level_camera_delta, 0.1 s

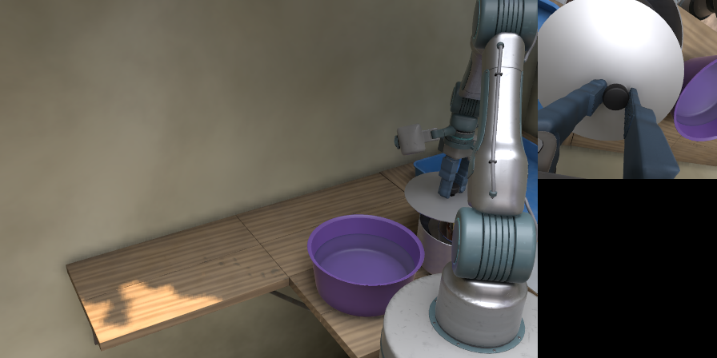R 443 925 1443, -10 99 -6, -83 -12 -54, 33. Base. Camera 1906, 0 52 85, 100 0 0

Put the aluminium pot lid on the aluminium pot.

R522507462499500499467 B500500500
